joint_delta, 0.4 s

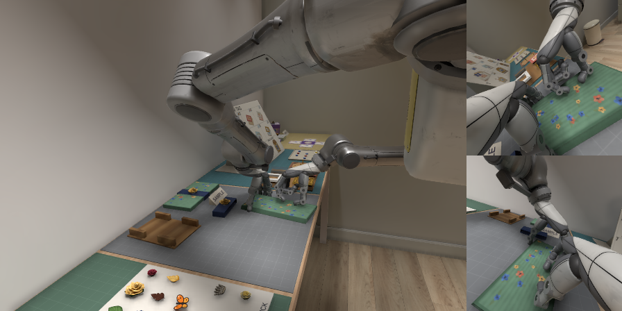R joints -13 45 -21 126 28 -44 36, 459 -283 19, 9 35 -93, 98 11 13, 13, tips 16 29 124, 18 71 124, 7 47 80, -11 44 71. L joints 83 2 -108 72 85 -19 5, 551 -255 12, 1 0 -100, -7 100 0, 104, tips 9 7 132, 25 -115 133, 7 -116 132, -11 -116 130. Torso joints 784. Camera 97 542 426, 55 -79 -27, -83 -56 -4

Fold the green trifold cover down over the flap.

R500502502503501498502499t500501499m500500500r500500500 L494497501492511498487488t496481502i499514504m500506502r500504501
